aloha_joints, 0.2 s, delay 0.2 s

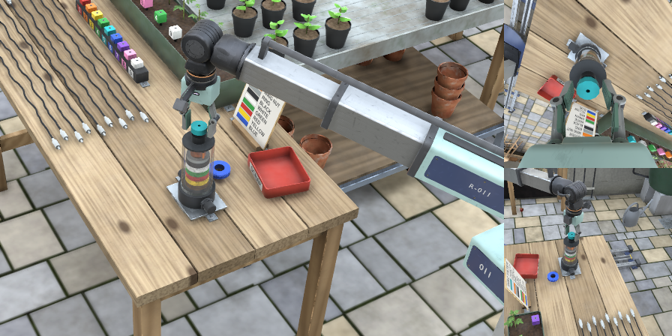R joints 54 101 177 177 0 -101 89, 518 -649 226, 0 0 -100, 59 -80 0, 49. Torso joints 615. Base. Camera 1253 625 1421, -43 -61 -67, -85 52 7
[0.946, 1.754, 0.177, 0.177, 0.000, -1.756, 1.560, 0.51, 0.615, 0.000, 0.000, 0.000]

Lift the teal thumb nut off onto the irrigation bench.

[0.945, 1.754, 0.177, 0.177, -0.001, -1.756, 1.730, 0.10, 0.615, 0.000, 0.000, 0.000]
